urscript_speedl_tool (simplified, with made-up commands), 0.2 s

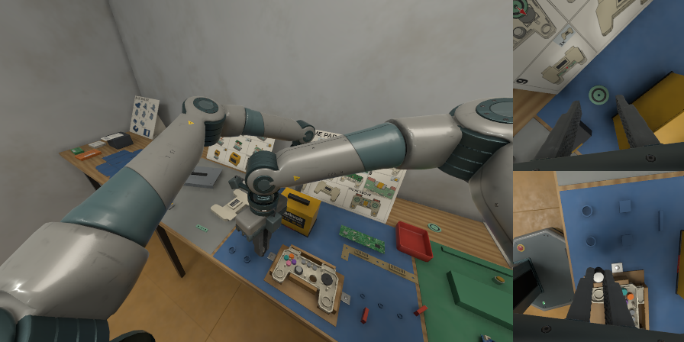R 15 451 279, 0 100 0, 72 0 69, 15. L 159 483 573, 0 100 0, 40 1 -92, 55. Base. Camera 545, 0 56 83, 100 0 0

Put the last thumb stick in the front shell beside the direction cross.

right: speedl(in_tool([-0.213, 0.106, -0.005, 0.00, 0.00, 0.00]), a=5)
right: rq_move(229)
left: speedl(in_tool([0.002, 0.001, 0.000, 0.00, 0.00, 0.00]), a=5)
left: rq_move(145)
set_base([0.000, 0.000, 0.00])
